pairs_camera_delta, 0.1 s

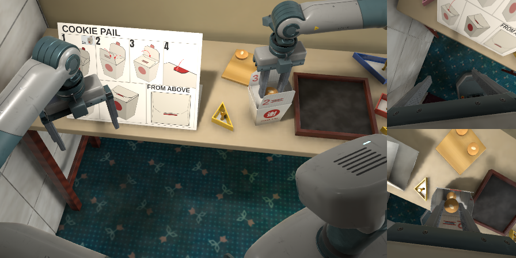R 229 -111 1105, 1 58 82, 98 -17 11, 44. L -261 11 930, 1 57 82, 89 -38 26, 128. Base. Camera 973, 0 -57 -82

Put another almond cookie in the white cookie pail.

R: position x=+1 y=+33 z=+46 rotation rx=+0.4 ry=-0.3 rz=+0.0 grip=-3 | L: position x=+0 y=+0 z=+0 | base forward=+0 left=+0 turn_left=+0.0
